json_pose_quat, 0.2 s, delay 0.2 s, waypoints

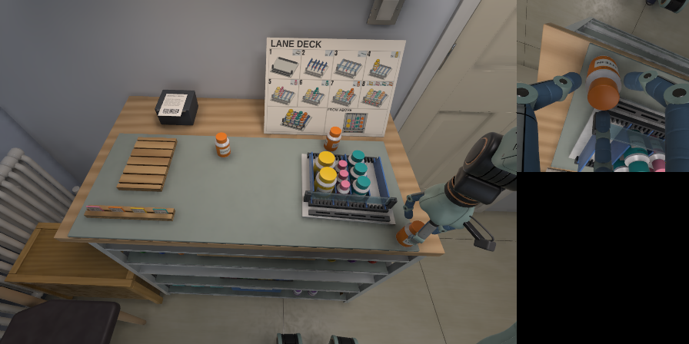R 312 -155 947, 0 0 -100, 15 99 0, 52, tips 0 -34 146, 29 17 147, -29 17 146. Base. Head 3 54. Camera 46 214 1512, 59 3 -81, 5 -100 0
{"arm": {"position": [0.312, -0.155, 0.947], "rotation": [0.001, -0.075, -0.997, -0.002], "gripper": 0.052, "thumb": [0.000, -0.034, 0.146], "index": [0.029, 0.017, 0.147], "middle": [-0.029, 0.017, 0.146]}, "base": [0.000, 0.000, 0.000], "head": [0.051, 0.944]}

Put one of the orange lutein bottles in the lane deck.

{"arm": {"position": [0.312, -0.155, 0.948], "rotation": [0.001, -0.070, -0.998, -0.001], "gripper": 0.042, "thumb": [0.000, -0.029, 0.146], "index": [0.024, 0.014, 0.147], "middle": [-0.025, 0.015, 0.146]}}
